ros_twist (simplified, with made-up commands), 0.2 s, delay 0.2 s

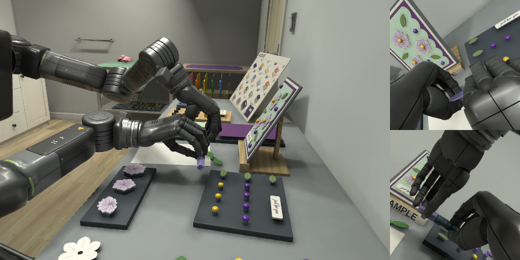R 644 -31 75, 75 11 -65, 66 3 75, 9, tips 12 34 124, 17 58 125, 5 58 125, -12 58 121, -28 55 109. L 648 25 78, 0 1 -100, -100 -7 0, 9, tips 13 -35 124, 21 -58 125, 4 -59 125, -12 -54 122, -28 -57 109. Base. Camera 664 -625 325, -5 95 -32, 100 6 3

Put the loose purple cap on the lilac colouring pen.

right_twist: {linear: {x: 0.001, y: 0.017, z: 0.000}, angular: {x: 0.13, y: 0.00, z: -0.08}}
right_gripper: {position: 0.000}
right_thumb: {thumb_x: 0.000, thumb_y: 0.000, thumb_z: 0.000}
right_index: {index_x: 0.000, index_y: 0.000, index_z: 0.000}
right_middle: {middle_x: 0.000, middle_y: 0.000, middle_z: 0.000}
right_ring: {ring_x: 0.000, ring_y: 0.000, ring_z: 0.000}
right_little: {little_x: 0.000, little_y: 0.000, little_z: 0.000}
left_twist: {linear: {x: -0.001, y: -0.003, z: -0.004}, angular: {x: 0.00, y: -0.01, z: 0.13}}
left_gripper: {position: 0.000}
left_thumb: {thumb_x: 0.000, thumb_y: 0.000, thumb_z: 0.000}
left_index: {index_x: 0.000, index_y: 0.000, index_z: 0.000}
left_middle: {middle_x: 0.000, middle_y: 0.000, middle_z: 0.000}
left_ring: {ring_x: 0.000, ring_y: 0.000, ring_z: 0.000}
left_little: {little_x: 0.000, little_y: 0.000, little_z: 0.000}
cmd_vel: {linear: {x: 0.000, y: 0.000}, angular: {z: 0.00}}
